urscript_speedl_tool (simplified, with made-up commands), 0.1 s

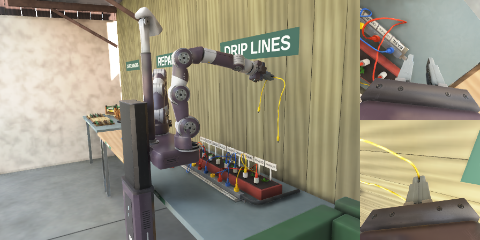R 467 36 1402, 85 35 40, 22 -92 34, 4. L -125 448 1899, -1 98 -21, -84 10 53, 32. Base. Camera 636, -1 17 99, 100 4 0

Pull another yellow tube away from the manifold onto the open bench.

right: speedl(in_tool([0.000, 0.000, 0.000, 0.00, 0.00, 0.00]), a=5)
right: rq_move(255)
left: speedl(in_tool([0.000, 0.000, 0.000, 0.00, 0.00, 0.00]), a=5)
left: rq_move(167)
set_base([0.000, 0.000, 0.00])
